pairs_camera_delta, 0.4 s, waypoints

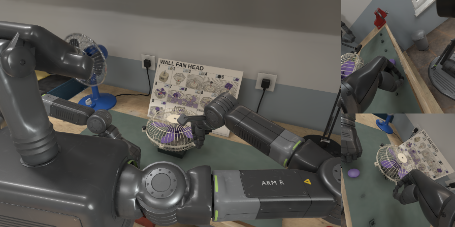R 92 101 829, 1 84 54, -27 -52 81, 1, tips 16 36 124, 16 60 126, 7 45 63, -10 43 56, -22 42 51. L -150 219 900, 1 83 55, -92 -22 34, 1, tips 15 -34 124, 16 -58 126, 6 -43 69, -10 -40 61, -21 -40 56. Base. Camera 714, -1 -83 -55

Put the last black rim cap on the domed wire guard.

R: position x=-1 y=-14 z=-4 grip=-1 thumb thumb_x=+1 thumb_y=+14 thumb_z=-5 index index_x=+2 index_y=-16 index_z=-5 middle middle_x=+0 middle_y=-1 middle_z=+1 ring ring_x=+0 ring_y=+0 ring_z=+0 little little_x=+0 little_y=+0 little_z=+0 | L: position x=+1 y=-11 z=-7 rotation rx=+0.1 ry=-0.1 rz=+0.0 grip=-1 thumb thumb_x=+1 thumb_y=-7 thumb_z=-2 index index_x=+1 index_y=+7 index_z=-2 middle middle_x=+0 middle_y=-1 middle_z=-4 ring ring_x=+0 ring_y=+0 ring_z=-3 little little_x=+0 little_y=-1 little_z=-3 | base forward=+0 left=+0 turn_left=+0.0
